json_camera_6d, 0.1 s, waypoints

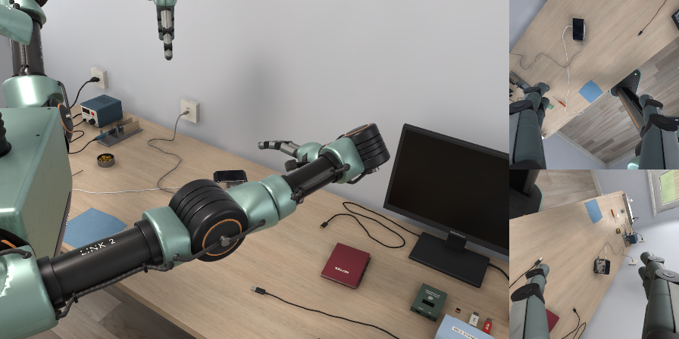R 45 17 986, -64 24 73, -23 -97 12, 126, tips 0 -75 146, 12 74 147, -12 74 147. L -211 -306 1112, -5 84 53, 19 53 -82, 126, tips 0 75 145, 12 -74 147, -12 -74 147. Camera 915, 5 -84 -54
{"right": {"position": [0.045, 0.017, 0.986], "rotation": [-0.731, 0.090, -0.677, -0.226, -0.967, 0.116], "gripper": 0.126, "thumb": [0.000, -0.075, 0.146], "index": [0.012, 0.074, 0.147], "middle": [-0.012, 0.074, 0.147]}, "left": {"position": [-0.211, -0.306, 1.112], "rotation": [0.980, -0.061, 0.187, 0.190, 0.533, -0.825], "gripper": 0.126, "thumb": [0.000, 0.075, 0.145], "index": [0.012, -0.074, 0.147], "middle": [-0.012, -0.074, 0.147]}}

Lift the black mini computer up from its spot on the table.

{"right": {"position": [0.034, 0.020, 1.006], "rotation": [-0.694, 0.199, -0.692, -0.059, -0.973, -0.221], "gripper": 0.126, "thumb": [0.000, -0.075, 0.146], "index": [0.012, 0.074, 0.147], "middle": [-0.012, 0.074, 0.147]}, "left": {"position": [-0.211, -0.306, 1.112], "rotation": [0.981, -0.062, 0.186, 0.190, 0.534, -0.824], "gripper": 0.126, "thumb": [0.000, 0.075, 0.145], "index": [0.012, -0.074, 0.147], "middle": [-0.012, -0.074, 0.147]}}
